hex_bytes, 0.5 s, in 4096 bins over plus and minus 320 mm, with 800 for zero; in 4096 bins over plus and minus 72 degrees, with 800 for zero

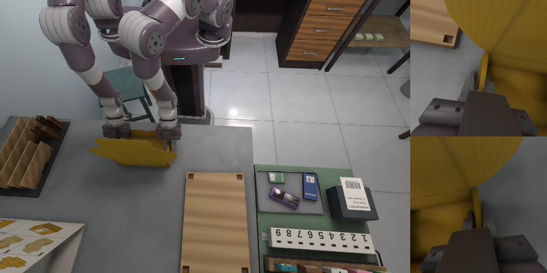R -368 766 319, -3 78 -63, -100 0 4, 21. L -157 765 309, -3 78 -62, -100 0 4, 21. Base. Camera 799, -1 89 45, 100 1 0

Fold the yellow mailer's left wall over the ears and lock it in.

7FD5357FE7FA7FF802C7080753C80C7FC809809C5E800800800
